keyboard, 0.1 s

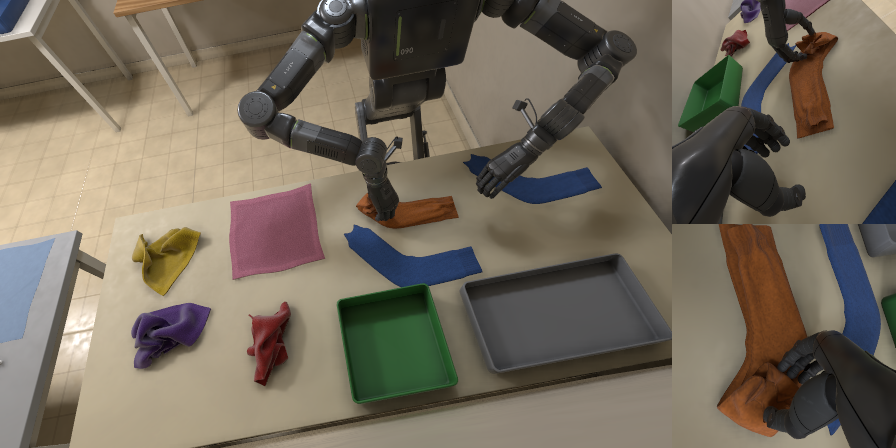R 44 870 559, -30 91 29, 65 42 -64, 44, tips 15 17 124, 21 76 125, 4 76 125, -13 76 122, -27 79 109. L 360 799 562, 0 100 0, 91 0 41, 50, tips 15 -14 124, 21 -79 125, 4 -79 125, -12 -79 122, -27 -81 110. Base. Camera 910, -9 87 49, 99 10 0

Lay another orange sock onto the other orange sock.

R> thumb 0 -1 0 index 0 1 0 middle 0 2 0 ring 0 1 0 little 0 1 0
